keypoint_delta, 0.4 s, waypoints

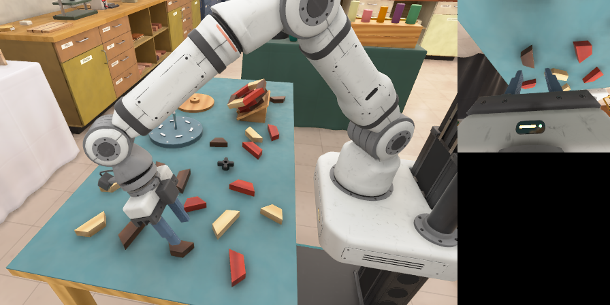R -102 450 355, 41 91 -7, 20 -1 98, 46. Base. Camera 513, 0 59 81, 100 0 0

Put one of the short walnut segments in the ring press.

R497505491499499497501500497 B500500500
